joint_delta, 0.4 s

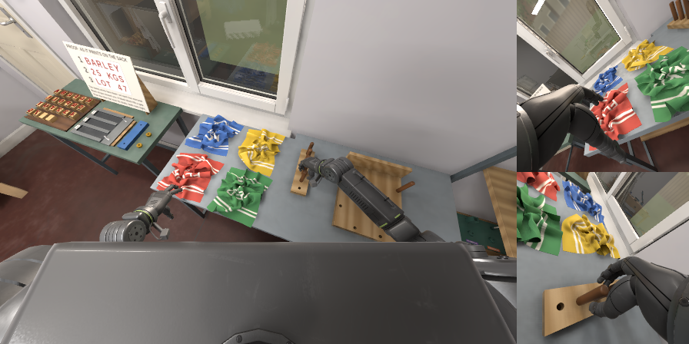R joints 7 39 -32 100 33 -48 7, 463 -203 100, 0 0 -100, 90 44 0, 33, tips 12 16 104, 20 62 106, 5 62 105, -8 34 55, -18 32 50. L joints -44 17 18 132 35 -42 -14, 307 297 167, 21 -3 -98, -97 13 -21, 81, tips 13 11 103, 20 -89 104, 5 -90 105, -8 -33 56, -18 -33 50. Torso joints 851. Base. Head 0 62. Camera 116 0 762, 47 0 -88, 0 -100 0

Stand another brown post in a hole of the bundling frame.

R500500500500499500501488t501505500i500493499m500494500r500500500l501500499 Lt500500500i500500500m500500500r500500500l500500500 B500500500
